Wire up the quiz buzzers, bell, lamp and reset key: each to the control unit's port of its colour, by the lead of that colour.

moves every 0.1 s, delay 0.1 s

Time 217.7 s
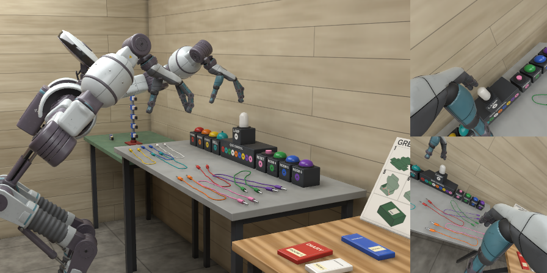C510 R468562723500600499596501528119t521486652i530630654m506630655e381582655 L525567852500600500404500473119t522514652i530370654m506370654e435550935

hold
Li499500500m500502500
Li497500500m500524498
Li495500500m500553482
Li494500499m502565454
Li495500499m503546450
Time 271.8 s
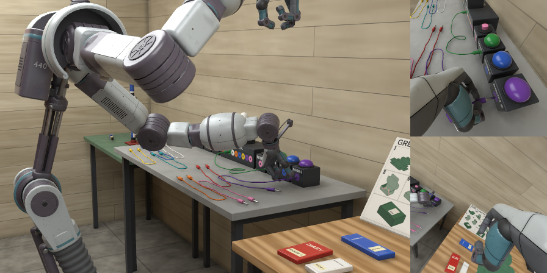C510 R551495601500600499588500547010t524537633i526580635m509554593e480515517 L582635742555582486545456422000t524456633i527428635m509444578e452587748

hold
L500500501
hold
hold
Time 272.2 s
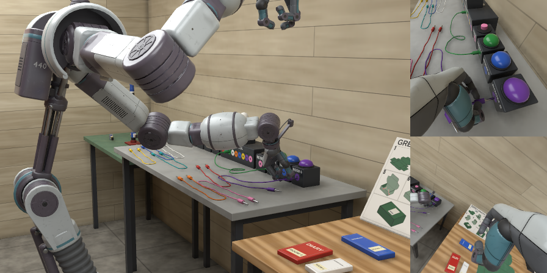C510 R551495601500600499588500547010t524537633i526580635m509554593e480516517 L582635742555582486545456422000t524456633i527428635m509444578e452587748

hold
L498500499501499498500
L495500497502499496500
L495501497503499495500
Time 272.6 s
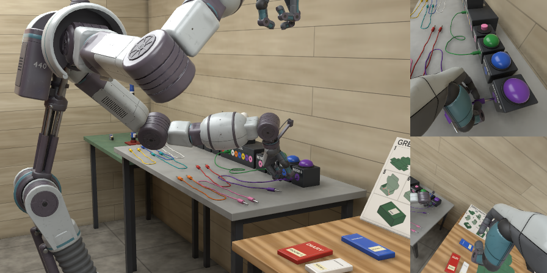C510 R551495601500600499588500547010t524537633i526580635m509554593e480516517 L581635742557581487545456422000t524456633i527428635m509444578e450588748

L497501499503499494500
L500500500503498493500
L501501500503498493500
L504500501
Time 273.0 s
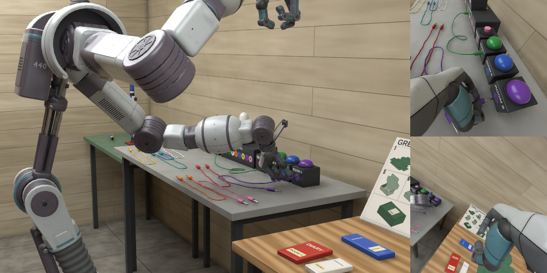C510 R551495601500600499588500547010t524537633i526580635m509554593e480516517 L580635742563577491543456421000t524456633i527428635m509444578e447591748

L506500503501500498500
L505499503501500499500
hold
hold
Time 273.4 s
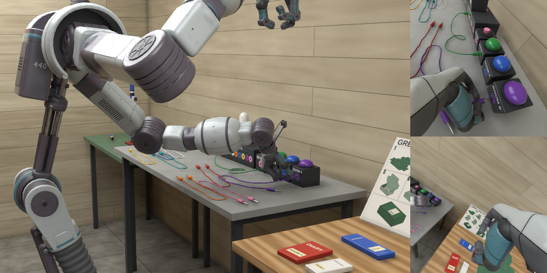C510 R551495601500600499588500547010t524537633i526580635m509554593e480516517 L582635743566575494542456421000t524456633i527428635m509444578e447591748

hold
hold
hold
hold
hold
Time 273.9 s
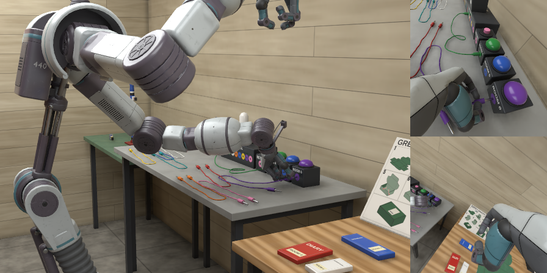C510 R551495601500600499588500547010t524537633i526580635m509554593e480516517 L582635743566575494542456421000t524456633i527428635m509444578e447591748

L504500501
L507500503
hold
hold
hold
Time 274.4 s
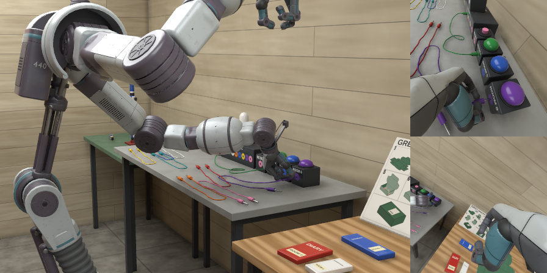C510 R551495601500600499588500547010t524537633i526580635m509554593e480516517 L584635744566575494542456421000t524456633i527428635m509444578e448590748

hold
hold
hold
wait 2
Lt502495498m500500501
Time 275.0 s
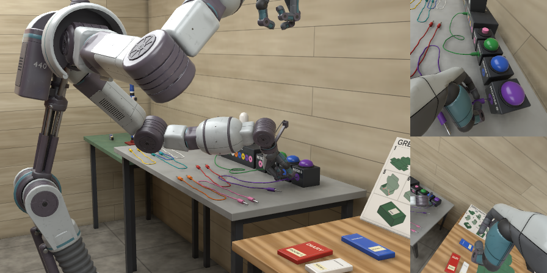C510 R551495601500600499588500547010t524537633i526580635m509554593e480516517 L584635744566575494542456421000t524456633i527428635m509444578e448590748

L501500501t502491496i501509495m500500502
L505500503t503488495i502511494m500500501
L510500505
L513499506t503487494i503513493m500500499
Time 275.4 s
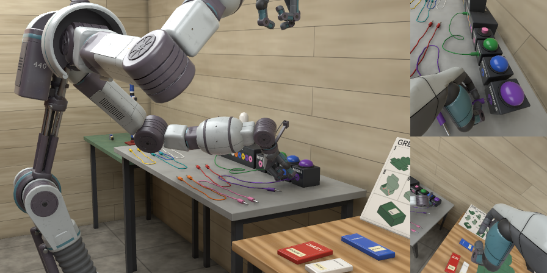C510 R550495601500600499588500547010t524537633i526580635m509554593e480516517 L585635744566575494542456421000t525455633i527428635m509444580e450589747

L513499507t503485492i502515491
L513500507t503483491i502518489
L512500507t504480489i504520488e510489500
L509500506t505478488i504522486e508491501
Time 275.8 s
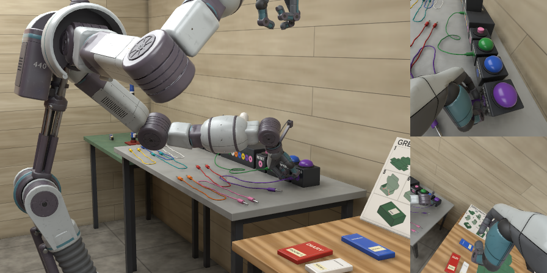C510 R550495601500600499588500547010t524537633i526580635m509554593e480516517 L589635746566575494542456421000t523455633i530428636m509444579e453586746

Lt507476487i503524483e505494501
L504501503
hold
hold
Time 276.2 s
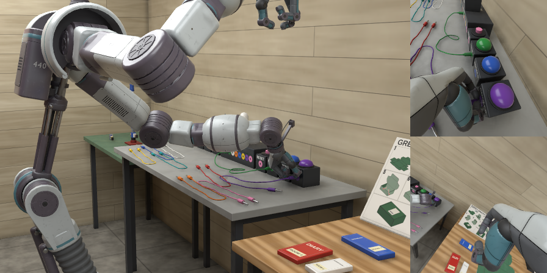C510 R550495601500600499588500547010t524537633i526580635m509554593e480515517 L590635747566574494542456421000t523454633i527428636m509444579e454585747

L502501502t505482490i504519488
L501501501t502494497i501507496
Lt500501500i500499500
L500501501
L495502498t500501500i500499500
L490503495t500501500i500499500
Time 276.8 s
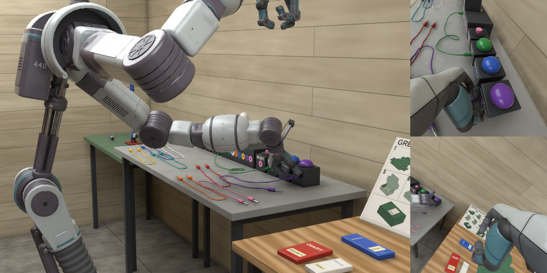C510 R551495601500600499588500547010t524537633i526580635m509554593e480515517 L590635747566574494542456421000t523456633i527427636m509444579e453586747

L486504493t500503500i500497500
L485503493t500507501i499493500m500501504
L485503493t501508501m500500507
L488502493t501506500i499497500m500500507
